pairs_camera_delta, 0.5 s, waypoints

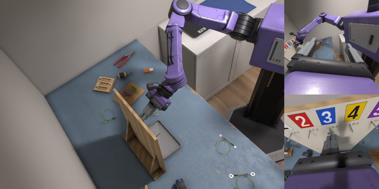R 9 91 1026, -60 75 28, -58 -64 50, 4. L 573 -21 824, -54 -59 60, 82 -22 52, 94. Camera 2007, -17 -55 -82

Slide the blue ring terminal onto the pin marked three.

R: position x=-7 y=+6 z=-1 rotation rx=-0.1 ry=-0.1 rz=+0.0 grip=-4 | L: position x=+0 y=+0 z=+0
